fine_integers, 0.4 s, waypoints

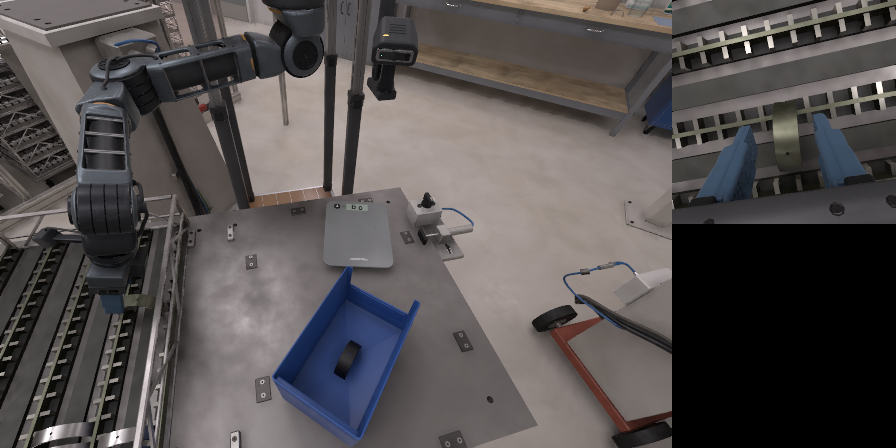R 794 -433 84, 0 -35 -94, -100 3 -1, 52. Camera 1165 -127 610, -64 20 -74, 25 97 4
79382,-43254,8358,19921,-20629,3698,5222

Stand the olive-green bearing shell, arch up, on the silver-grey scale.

79111,-43913,4917,19164,-21246,3642,5222
